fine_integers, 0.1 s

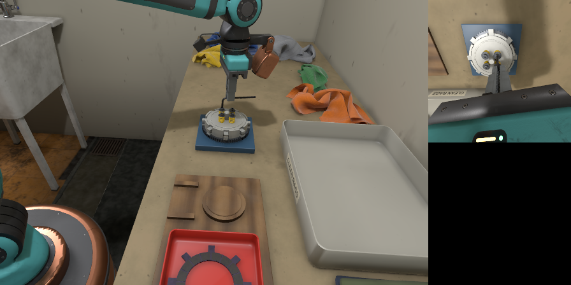R 713 15 122, 0 2 -100, 20 98 2, 4. Camera 421 -573 460, 31 73 -61, 93 -37 4
71292,1456,12193,3107,31232,242,379

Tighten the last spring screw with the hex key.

70922,603,12184,9803,29704,71,0
